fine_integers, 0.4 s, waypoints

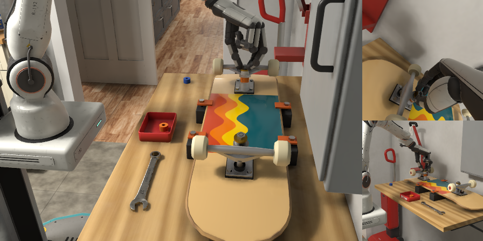R 643 192 142, 4 -23 -97, 99 -11 7, 9, tips 22 50 177, 34 80 178, 9 82 178, -14 58 87, -31 57 79. Base. Camera 647 -902 573, -16 85 -50, 99 16 -4
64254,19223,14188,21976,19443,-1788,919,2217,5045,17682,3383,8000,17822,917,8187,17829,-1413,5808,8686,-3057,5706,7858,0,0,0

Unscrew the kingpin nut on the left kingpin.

64277,19136,14144,17656,24027,-1907,0,2112,6062,17372,3238,7431,17639,857,7418,17521,-1424,5936,8180,-3027,5883,7356,-6,-1,1
